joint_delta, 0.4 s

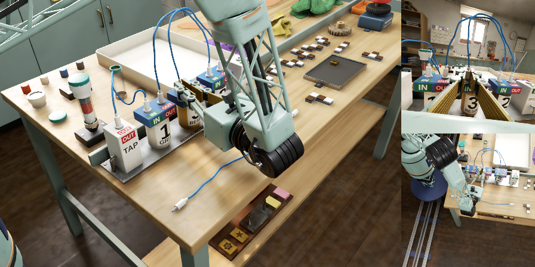R joints 42 61 103 59 99 14, 654 -179 150, 16 99 1, 99 -16 0, 12. Torso joints 102. Camera 98 -810 641, 55 57 -61, 69 -72 -5

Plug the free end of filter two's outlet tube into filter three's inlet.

R500489505496486505488
